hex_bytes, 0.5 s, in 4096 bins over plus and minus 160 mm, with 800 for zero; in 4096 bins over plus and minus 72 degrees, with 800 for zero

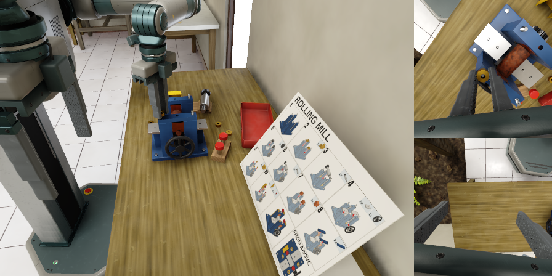R -219 285 315, 0 100 0, 2 0 100, 128. L -138 440 686, 0 100 0, 53 0 85, 21. Base. Camera 1424, 0 62 79, 100 0 0

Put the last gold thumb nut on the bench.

8008008008008008000007FF8047E87FB7FF387E8A800800800
